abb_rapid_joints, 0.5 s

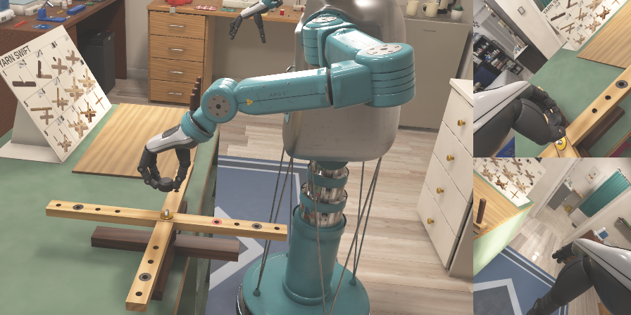R joints 46 124 -49 138 80 -34 37, 349 -419 1017, 0 0 -100, 100 0 0, 96, tips 15 -12 123, 21 106 124, 4 106 125. L joints 85 116 -93 116 87 -37 3, 339 539 939, 1 -1 -100, -100 -4 -1, 24, tips 15 -27 125, 24 -65 125, 6 -66 125. Torso joints 287. Base. Camera 75 1348 1436, 14 -88 -46, -98 -19 8
T_ROB_R: MoveAbsJ [45.5,124.0,-49.2,138.3,80.5,-33.7,37.1], vmax, fine, tool0;
T_ROB_R: g_MoveTo 96.0;
T_ROB_R: Set_thumb [15.1,-12.0,123.1];
T_ROB_R: Set_index [21.2,105.7,124.2];
T_ROB_R: Set_middle [4.1,106.3,125.3];
T_ROB_L: MoveAbsJ [85.4,116.4,-93.1,116.3,87.2,-37.2,3.5], vmax, fine, tool0;
T_ROB_L: g_MoveTo 23.8;
T_ROB_L: Set_thumb [14.9,-26.8,124.6];
T_ROB_L: Set_index [24.3,-65.1,125.4];
T_ROB_L: Set_middle [5.8,-66.3,124.7];
Set_torso [287.2];
Set_base [0.0,0.0,0.0];

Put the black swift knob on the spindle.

T_ROB_R: MoveAbsJ [45.5,124.1,-49.2,138.3,80.6,-33.7,37.0], vmax, fine, tool0;
T_ROB_R: Set_thumb [15.0,-12.0,123.1];
T_ROB_R: Set_index [21.2,105.6,124.3];
T_ROB_L: MoveAbsJ [86.5,117.8,-93.8,110.6,95.7,-38.2,-8.7], vmax, fine, tool0;
T_ROB_L: g_MoveTo 9.1;
T_ROB_L: Set_thumb [16.9,-43.4,120.0];
T_ROB_L: Set_index [22.9,-55.9,122.7];
T_ROB_L: Set_middle [5.5,-58.7,122.0];
Set_base [0.0,-0.1,0.0];
